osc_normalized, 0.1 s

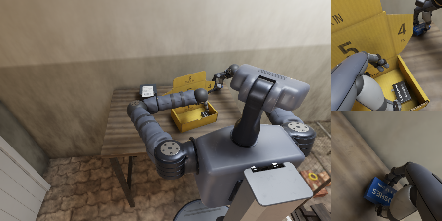R 786 -238 33, 4 2 -100, 96 26 4, 41, tips 15 17 124, 23 73 125, 7 73 125, -10 41 58, -21 40 53. L 518 -50 116, 6 -37 -93, -99 -15 0, 76, tips 15 -2 124, 24 -92 125, 6 -93 125, -10 -40 66, -21 -39 60. Base. Camera -278 274 873, 72 -9 -69, -16 -99 -4

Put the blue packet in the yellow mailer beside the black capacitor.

[-0.043, 0.004, 0.126, 0.000, 0.000, 0.034, 0.45, -0.004, 0.007, 0.004, 0.000, 0.000, 0.000, 0.000, 0.000, 0.000, 0.000, 0.000, 0.000, -0.002, 0.007, -0.004, -0.027, 0.114, 0.007, 0.024, -0.001, -0.019, -0.60, 0.000, 0.000, 0.000, 0.000, 0.000, 0.000, 0.000, 0.000, 0.000, 0.000, 0.000, 0.000, 0.000, 0.000, 0.000, 0.000, 0.000, 0.000]
